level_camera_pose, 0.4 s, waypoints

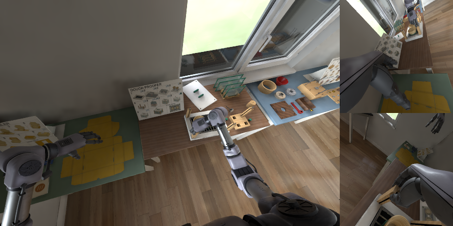R 187 769 241, 0 100 -1, -96 0 -29, 17, tips 16 31 124, 22 64 125, 5 62 125, -12 43 55, -28 40 51. L -406 588 99, 0 100 0, -68 0 -73, 96, tips 15 12 123, 26 -105 124, 5 -106 125, -16 -106 122, -40 -102 103. Base. Head -17 63. Camera 1802, 0 89 45, 100 0 0
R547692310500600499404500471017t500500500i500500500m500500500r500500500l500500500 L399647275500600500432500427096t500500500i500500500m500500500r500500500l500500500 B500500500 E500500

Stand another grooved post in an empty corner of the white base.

R547692310501600499404500471017t500499500i500501500m500501500 E501500
